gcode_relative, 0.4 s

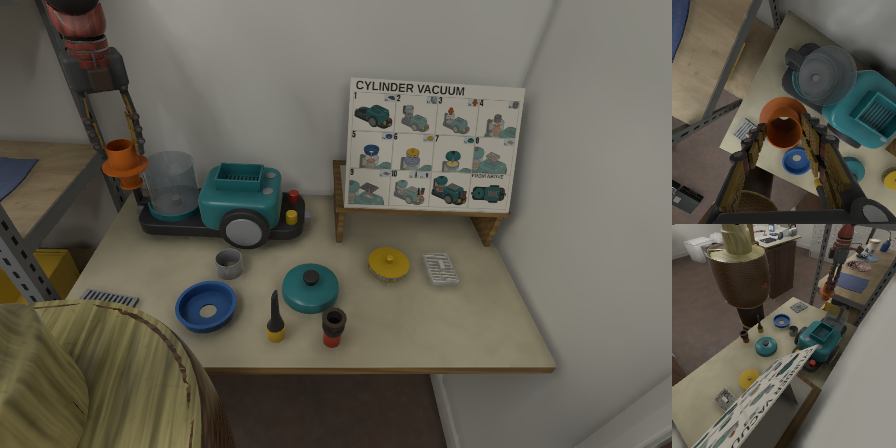R 627 50 291, -1 1 -100, 43 -90 -1, 52. Camera -117 -231 703, 73 -18 -65, -18 -98 8

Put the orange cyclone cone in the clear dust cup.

G91 G1 X75.3 Y-39.5 Z21.2 A-0.2 B0.1 C-3.2 S42.8
